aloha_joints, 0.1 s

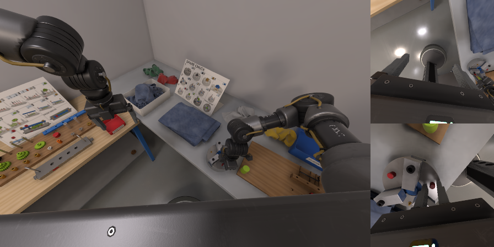R joints 74 33 -116 122 -67 -30 86, 341 -229 80, 0 0 -100, -100 0 0, 22. L joints 129 32 -127 128 -59 18 -167, 431 238 369, 0 0 -100, 22 -97 0, 110. Torso joints 923. Base. Camera 124 -4 760, 60 -3 -80, -6 -100 0
[2.250, 0.556, -2.211, 2.226, -1.036, 0.308, -2.920, 1.00, 1.284, 0.581, -2.024, 2.134, -1.162, -0.519, 1.496, 0.20, 0.923, 0.000, 0.000, 0.000]

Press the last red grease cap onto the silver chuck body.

[2.250, 0.556, -2.211, 2.226, -1.036, 0.308, -2.920, 1.00, 1.286, 0.581, -2.023, 2.135, -1.163, -0.517, 1.497, 0.20, 0.923, 0.000, 0.000, 0.000]
